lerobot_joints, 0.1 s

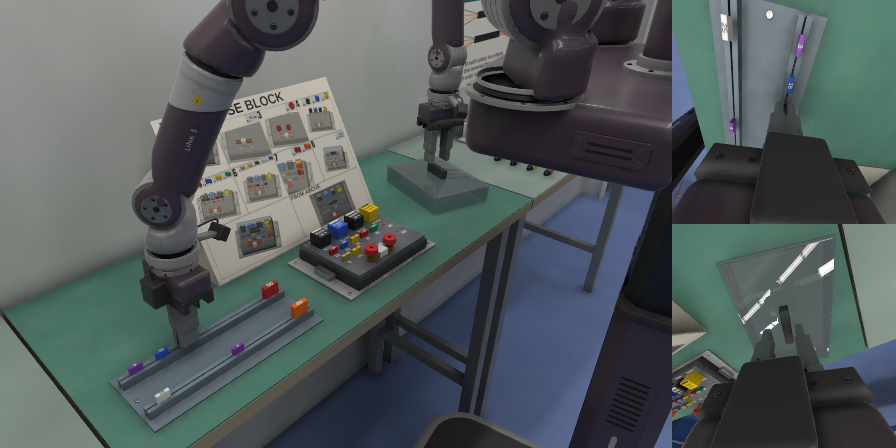R joints 16 56 20 111 -1 -7 15, 345 -269 91, -1 0 -100, -49 -87 0, 32. L joints 35 61 48 44 -1 25 47, 412 438 33, 0 1 -100, 99 -15 0, 4. Torso joints 872. Base. Camera -96 810 554, 48 -72 -49, -83 -56 1
{"right_j1.pos": 16.0, "right_j2.pos": 56.0, "right_j3.pos": 20.3, "right_j4.pos": 110.6, "right_j5.pos": -1.2, "right_j6.pos": -6.7, "right_j7.pos": 14.6, "right_grip.pos": 34, "left_j1.pos": 35.2, "left_j2.pos": 61.4, "left_j3.pos": 48.3, "left_j4.pos": 44.1, "left_j5.pos": -0.7, "left_j6.pos": 25.5, "left_j7.pos": 46.9, "left_grip.pos": 4, "t1.pos": 872.2, "forward.pos": 0.0, "left.pos": 0.0, "turn_left.pos": 0.0}

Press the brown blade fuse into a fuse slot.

{"right_j1.pos": 16.0, "right_j2.pos": 56.0, "right_j3.pos": 20.3, "right_j4.pos": 110.6, "right_j5.pos": -1.3, "right_j6.pos": -6.7, "right_j7.pos": 14.6, "right_grip.pos": 34, "left_j1.pos": 35.2, "left_j2.pos": 61.4, "left_j3.pos": 48.3, "left_j4.pos": 44.1, "left_j5.pos": -0.7, "left_j6.pos": 25.4, "left_j7.pos": 46.9, "left_grip.pos": 0, "t1.pos": 872.2, "forward.pos": 0.0, "left.pos": -0.1, "turn_left.pos": 0.0}
